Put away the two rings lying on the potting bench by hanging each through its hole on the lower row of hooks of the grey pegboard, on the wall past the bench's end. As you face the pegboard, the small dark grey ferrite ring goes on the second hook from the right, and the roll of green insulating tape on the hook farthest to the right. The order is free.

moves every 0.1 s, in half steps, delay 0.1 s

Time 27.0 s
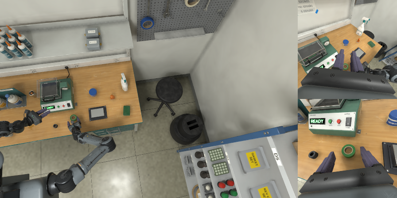C571 R358920337458558570586500551078e453838277 L336844338552552568580499440023e230819261

L473590472498490502500
L469596471498488502500
L469596471498488502500
L469596469498488502500e483538462
L467596469498488502500
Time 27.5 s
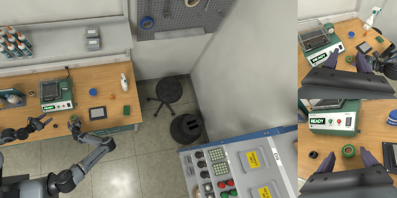C571 R358920337458558570586500552078e453838277 L329867331544555571585500447054e225830253

L467596471498488502500
L469598471498490502500
L469598471498488502500
L469596471498488500500
L467594471498488502500
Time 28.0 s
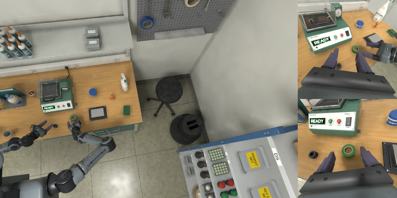C571 R358920337458558570586500551078e453838277 L319897322534557574591500458054e222843241

L469590471498490502500
L473582474498490502500
L480564480498492502500
L488542487500494500500
L493520495
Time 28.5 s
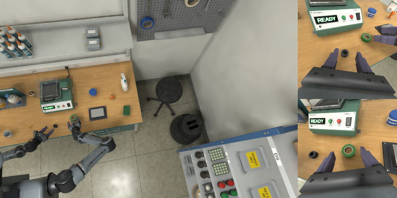C571 R358920337458558570586500551078e453838277 L312918316527560576594500466054e224850235

L498506500
hold
hold
L500500498
hold
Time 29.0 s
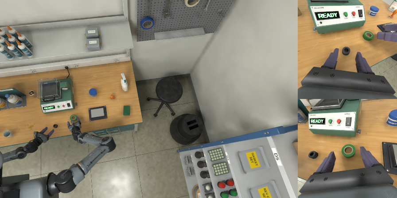C571 R358920337458558570586500551078e453838277 L311920315527559576594500467054e224850235

L500502502
L504510513
L509520526
L513532539
L513538545498500502500
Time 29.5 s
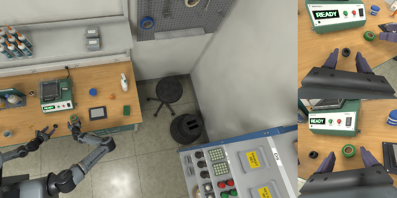C571 R358920337458558570586500551078e453838277 L313924320527559576594500467054e228853238

L511540537
L505540525
L504536513
L503528505
L502516502
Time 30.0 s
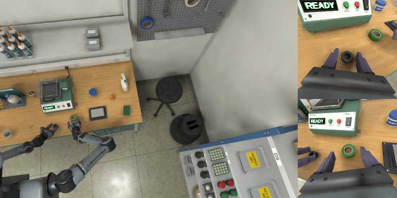C571 R358920337458558570586500551078e453838277 L315934327526560575594500467054e236857241

hold
hold
L498500500500498500469
hold
hold
hold
